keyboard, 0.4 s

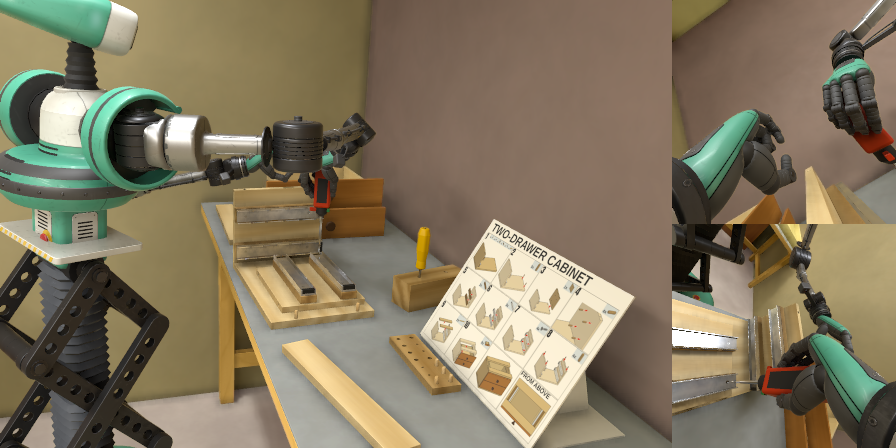R -23 410 1570, 8 93 37, -96 -3 29, 35, tips 2 16 123, 20 63 124, 5 67 124, -13 71 121, -30 66 109. L -87 376 1700, 92 39 9, -39 92 -3, 10, tips 17 -29 106, 18 -65 108, 7 -44 74, -10 -40 66, -21 -39 60. Base. Camera 646, 2 30 95, 100 -5 0

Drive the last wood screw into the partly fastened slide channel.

R> f4 x15
